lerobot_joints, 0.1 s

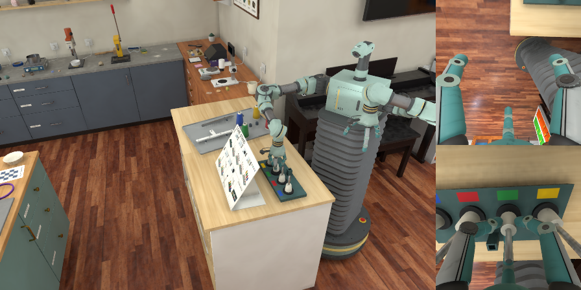R joints 91 35 -111 98 -115 83 12, 507 -189 76, -1 0 -100, -90 -44 1, 24, tips 0 -20 146, 18 10 146, -18 10 146. L joints 117 45 -87 113 -109 128 -64, 404 206 377, 0 0 -100, 0 -100 0, 142, tips 0 82 147, 71 -41 147, -71 -41 147. Torso joints 438. Base. Camera 1721 605 1232, -57 -59 -57, -70 72 -5
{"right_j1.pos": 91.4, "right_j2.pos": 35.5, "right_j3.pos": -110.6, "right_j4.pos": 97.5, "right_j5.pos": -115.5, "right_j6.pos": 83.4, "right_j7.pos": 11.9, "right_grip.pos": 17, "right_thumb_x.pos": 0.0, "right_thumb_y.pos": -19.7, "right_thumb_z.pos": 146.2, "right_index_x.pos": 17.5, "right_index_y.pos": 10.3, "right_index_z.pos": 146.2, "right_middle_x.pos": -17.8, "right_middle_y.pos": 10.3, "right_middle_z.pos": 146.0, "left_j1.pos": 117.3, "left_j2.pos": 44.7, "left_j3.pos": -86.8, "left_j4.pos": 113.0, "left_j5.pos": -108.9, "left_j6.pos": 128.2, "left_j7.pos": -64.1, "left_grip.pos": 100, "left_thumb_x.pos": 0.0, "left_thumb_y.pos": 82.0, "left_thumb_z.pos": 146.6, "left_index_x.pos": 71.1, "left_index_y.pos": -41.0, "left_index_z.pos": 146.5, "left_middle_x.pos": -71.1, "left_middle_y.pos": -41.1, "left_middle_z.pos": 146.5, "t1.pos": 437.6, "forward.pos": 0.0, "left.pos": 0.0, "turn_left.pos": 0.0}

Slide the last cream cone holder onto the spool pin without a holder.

{"right_j1.pos": 90.3, "right_j2.pos": 35.3, "right_j3.pos": -110.8, "right_j4.pos": 97.1, "right_j5.pos": -116.1, "right_j6.pos": 82.4, "right_j7.pos": 12.3, "right_grip.pos": 8, "right_thumb_x.pos": 0.0, "right_thumb_y.pos": -19.2, "right_thumb_z.pos": 145.7, "right_index_x.pos": 16.6, "right_index_y.pos": 9.3, "right_index_z.pos": 145.8, "right_middle_x.pos": -16.8, "right_middle_y.pos": 9.8, "right_middle_z.pos": 145.5, "left_j1.pos": 117.3, "left_j2.pos": 44.8, "left_j3.pos": -86.8, "left_j4.pos": 113.0, "left_j5.pos": -108.9, "left_j6.pos": 128.2, "left_j7.pos": -64.1, "left_grip.pos": 100, "left_thumb_x.pos": 0.0, "left_thumb_y.pos": 82.0, "left_thumb_z.pos": 146.6, "left_index_x.pos": 71.1, "left_index_y.pos": -41.0, "left_index_z.pos": 146.5, "left_middle_x.pos": -71.1, "left_middle_y.pos": -41.1, "left_middle_z.pos": 146.5, "t1.pos": 437.6, "forward.pos": 0.1, "left.pos": 0.0, "turn_left.pos": 0.0}
